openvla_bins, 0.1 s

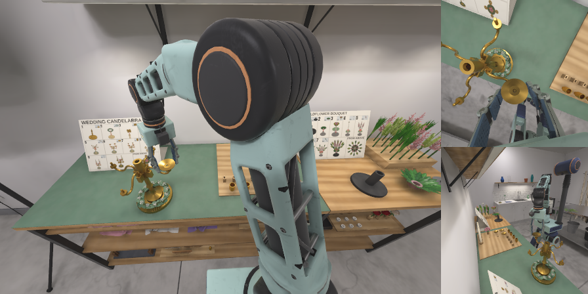R -211 62 574, -5 76 65, 76 -40 52, 62. Base. Camera 676, 0 -77 -64

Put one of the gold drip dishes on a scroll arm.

128 129 129 128 128 127 100 128 128 128
